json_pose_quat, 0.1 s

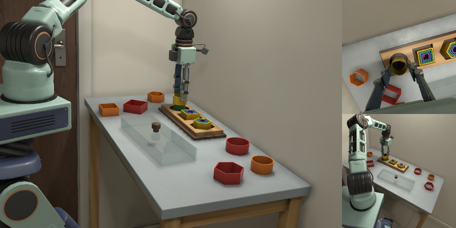R 642 30 86, 1 1 -100, -35 -94 -1, 52. Base. Camera -462 -1088 522, 65 69 -31, 74 -67 6
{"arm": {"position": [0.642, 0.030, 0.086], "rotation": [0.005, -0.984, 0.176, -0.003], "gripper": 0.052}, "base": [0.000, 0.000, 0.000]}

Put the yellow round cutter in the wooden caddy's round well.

{"arm": {"position": [0.641, 0.029, 0.070], "gripper": 0.049}}
